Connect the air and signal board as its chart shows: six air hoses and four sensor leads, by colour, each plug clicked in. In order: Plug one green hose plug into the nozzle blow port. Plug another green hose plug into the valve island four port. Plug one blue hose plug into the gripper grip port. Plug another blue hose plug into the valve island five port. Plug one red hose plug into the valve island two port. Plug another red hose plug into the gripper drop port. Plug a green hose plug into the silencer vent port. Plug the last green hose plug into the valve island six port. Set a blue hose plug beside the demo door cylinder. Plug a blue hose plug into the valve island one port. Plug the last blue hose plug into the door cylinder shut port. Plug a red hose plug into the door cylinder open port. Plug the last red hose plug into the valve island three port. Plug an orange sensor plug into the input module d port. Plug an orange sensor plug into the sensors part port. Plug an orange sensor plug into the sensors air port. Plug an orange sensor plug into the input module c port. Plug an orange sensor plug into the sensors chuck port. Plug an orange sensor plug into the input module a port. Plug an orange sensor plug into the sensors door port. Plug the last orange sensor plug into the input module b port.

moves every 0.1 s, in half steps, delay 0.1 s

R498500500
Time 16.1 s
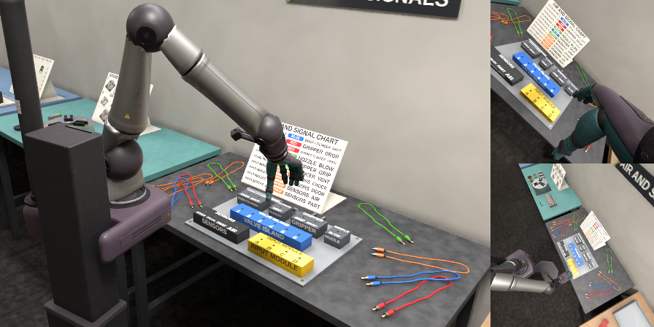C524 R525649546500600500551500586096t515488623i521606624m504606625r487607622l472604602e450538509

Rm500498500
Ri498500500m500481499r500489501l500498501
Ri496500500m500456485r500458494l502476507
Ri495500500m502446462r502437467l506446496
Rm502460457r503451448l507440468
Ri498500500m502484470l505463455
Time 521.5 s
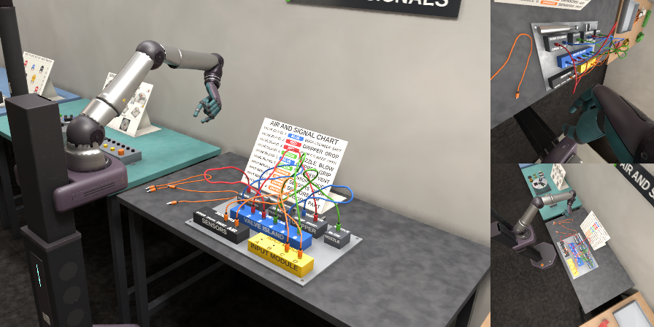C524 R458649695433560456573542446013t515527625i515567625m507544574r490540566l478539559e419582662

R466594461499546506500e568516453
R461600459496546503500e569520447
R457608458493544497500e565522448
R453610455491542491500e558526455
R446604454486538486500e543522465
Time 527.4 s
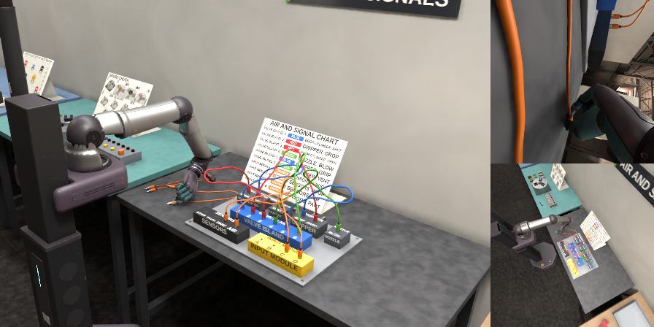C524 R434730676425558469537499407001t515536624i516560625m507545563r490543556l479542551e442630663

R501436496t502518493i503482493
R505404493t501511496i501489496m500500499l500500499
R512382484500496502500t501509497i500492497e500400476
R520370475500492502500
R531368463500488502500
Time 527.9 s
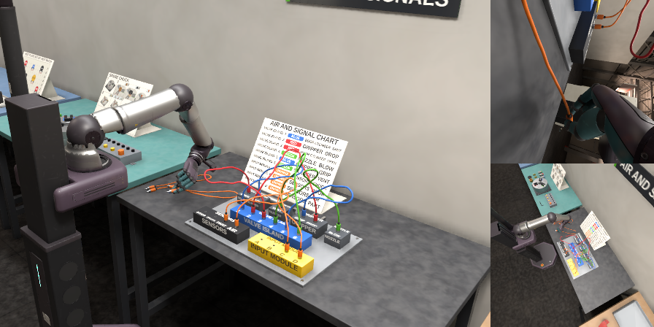C524 R435713675425558469538500408002t514536624i516560625m507545562r490543556l478542551e443618660

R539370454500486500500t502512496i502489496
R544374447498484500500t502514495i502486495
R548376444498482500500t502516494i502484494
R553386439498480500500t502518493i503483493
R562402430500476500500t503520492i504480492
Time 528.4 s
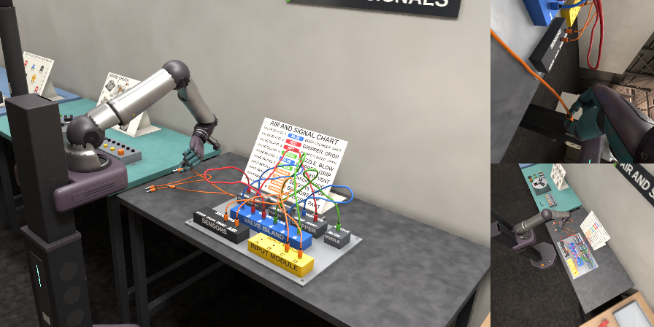C524 R444687665429558461548500412001t515537624i516559625m507545562r490543556l478542550e442596650

R572430418500472500500t502517494i503482493
R583460406498470500500t503519493i503480492
R588484400498466500500t503519493i502481492e500468458
R592494397500466500500
R586496402507470493500
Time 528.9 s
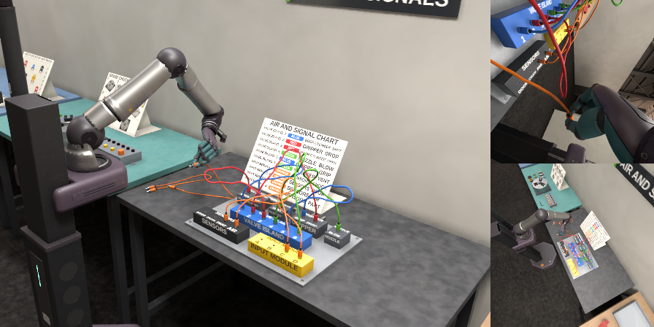C524 R461675646438558447565500424000t514538623i516558625m507545562r490543556l478542550e441583638

R574496412517478481500
R556494429526486474500
R537494448534494469500
R521494464535500466500
R511494476537504466500t504517493i503483493
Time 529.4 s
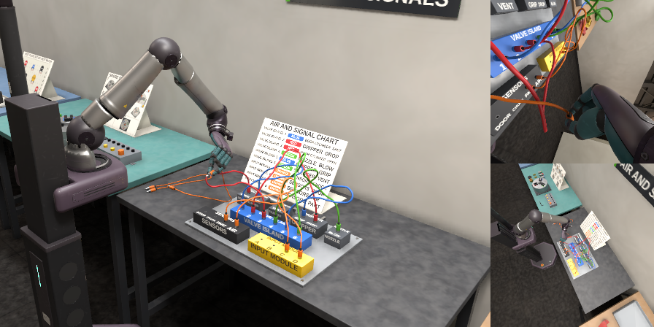C524 R475675630455574450574500433000t514538624i516558625m507545562r490543556l478542550e438573626

R504494483535504466500t504515494i502485494
R500494488535504466500t504513495i502487495
R497494490535506466500t503510496i502490496
R495494493537506466500t501508497i501492497
R493496493537506466500
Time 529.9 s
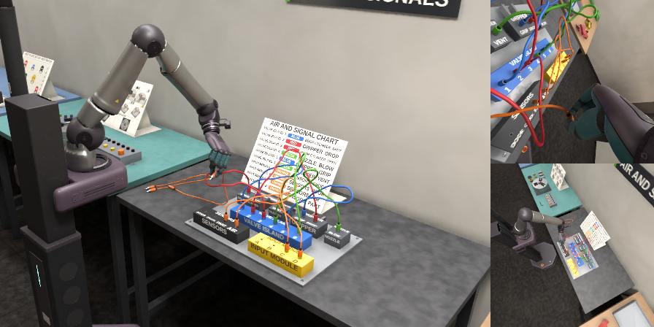C524 R476675628474593473572500430000t516537623i516558624m507545562r490543556l478542550e428563616

R493496493535506464500
R491498493535506464500
R493498493535506464500m500500501
R493498493535504464500t502509498
R493498493533504465500
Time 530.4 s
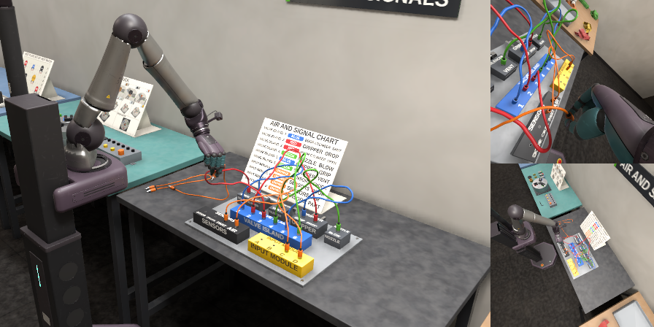C524 R476675628499600498569499427000t515537623i516558624m507545562r490543556l478542550e416555611

R493500493533506465500
R491502493533506465500t502508497i501493498
R493510493533506465500
R491522493533506465500t501509497i501492498
R493546493531506465500t501508498
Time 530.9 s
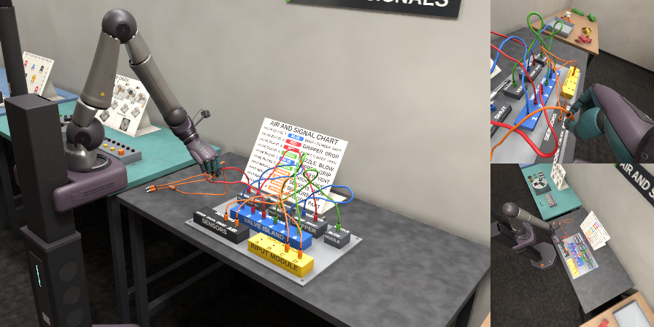C524 R476676628526594521566499425000t515537624i516559625m507545563r490543556l478542550e409551610

R493576495531504465500t501507498e622564493
R496600501526502472500t502509497i502490496e659598492
R497614505520500483500
R497610507t502508497i501492497
R498598502505500495500
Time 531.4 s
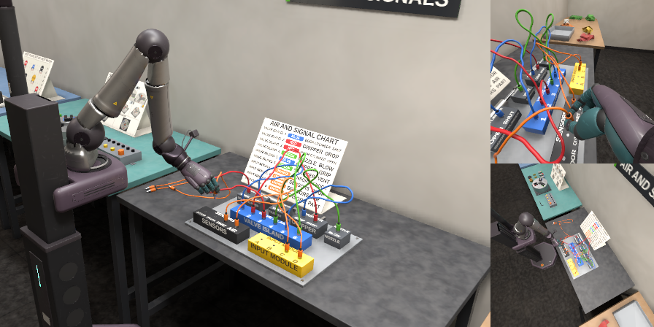C524 R476694627543583535564499423001t515536624i516559625m507545563r490543556l478542550e432565610

R498578500
R498558498
R498536498t501510497
hold
R498506498
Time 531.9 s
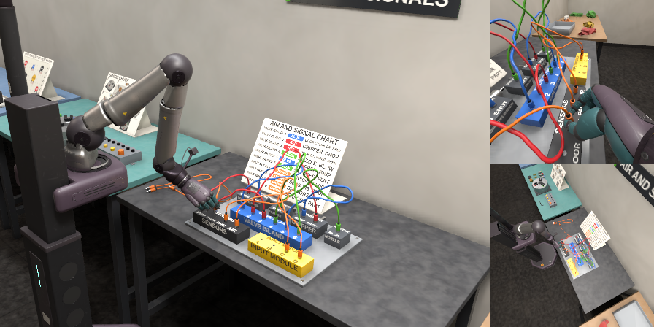C524 R476708628544582536564500423002t515535624i516559625m507545563r490543556l478542550e448583612

hold
hold
hold
hold
hold
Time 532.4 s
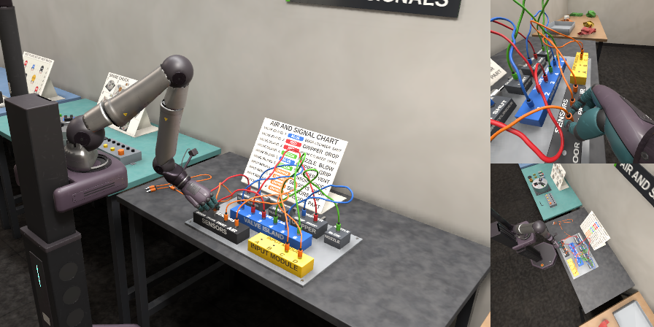C524 R476708628544582536564499423002t515535624i516560625m507545563r490543556l478542550e449584612

hold
hold
hold
hold
hold
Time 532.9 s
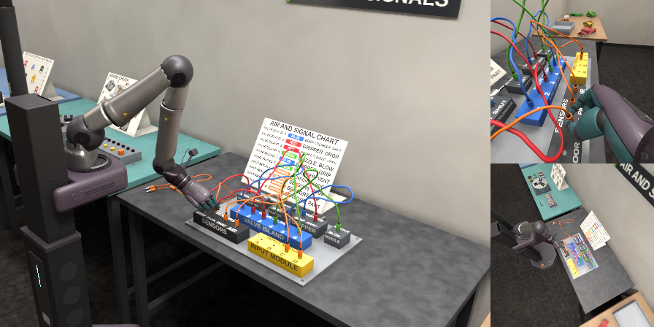C524 R476708628544582536564499423002t515535624i516560625m507545563r490543556l478542550e449584612

hold
hold
R501500504
R501502508
R502504510
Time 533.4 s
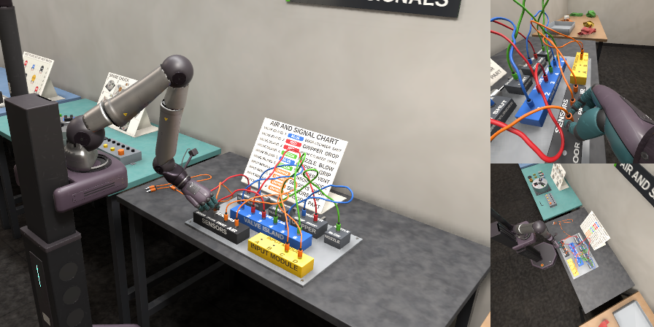C524 R476708628544582536564499423002t515535624i516560625m507545563r490543556l478542550e449584612

R501508506
R500508502
R498510500
R498510498
R498510498
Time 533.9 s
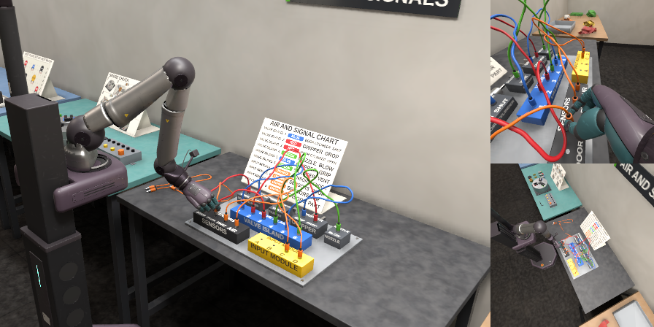C524 R477710629544582536564499423002t515535624i516560625m507545563r490543556l478542550e450586613

hold
Rt502511497i502490497
Rt502513496i502488496
Rt501515495i502486495
Rt501517494i502483494
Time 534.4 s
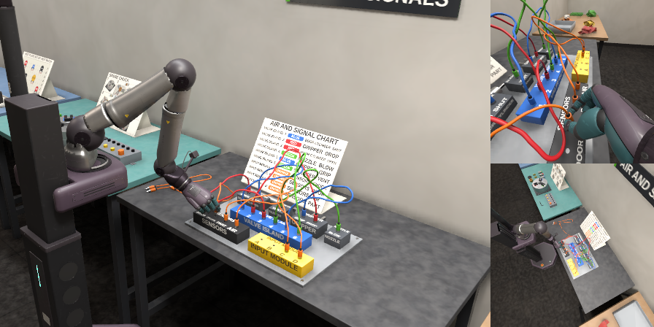C524 R477711629545582536564499423001t516536624i516559625m507545563r490543556l478542550e451587613

Rt501519493i503481493
R497502496t503529487i505472487l500500501
R497502494t504532484i506470484
R495504493t504533484i506469484
R495504491
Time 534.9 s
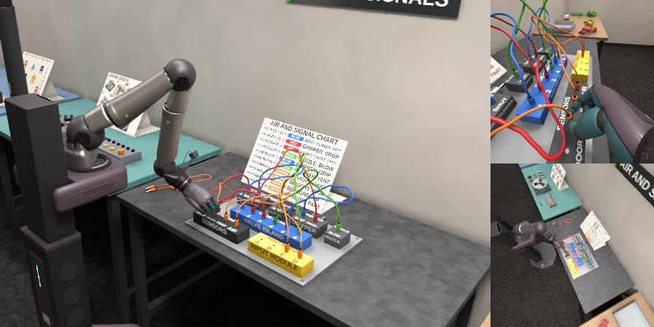C524 R477711629545582536564499423000t515537624i517559625m507545563r490543556l478542551e451587613

R495506491
R495510495
R493516497
R494518499
R494520499
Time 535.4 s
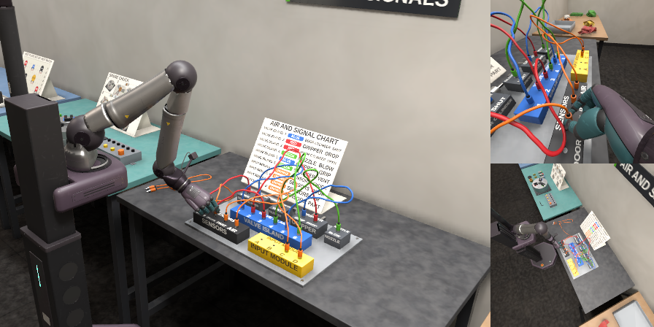C524 R476712628545581537564499423000t516537624i516559625m507545563r490543556l478542551e451588613

R494522501
R494524503
R494524503
R495518505
hold
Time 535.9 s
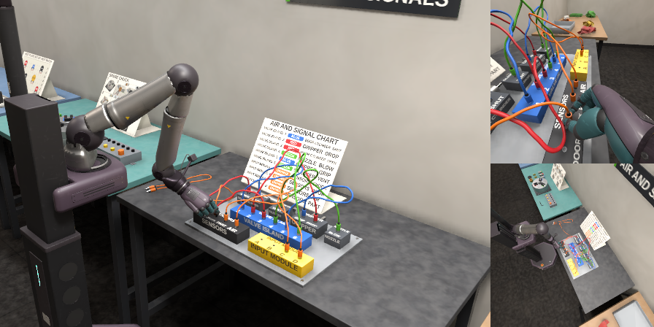C524 R476713628546581536564498423000t517537624i517559625m507545563r490543556l478542551e453591614

R496514503
R496508501
R498506500
hold
hold
hold
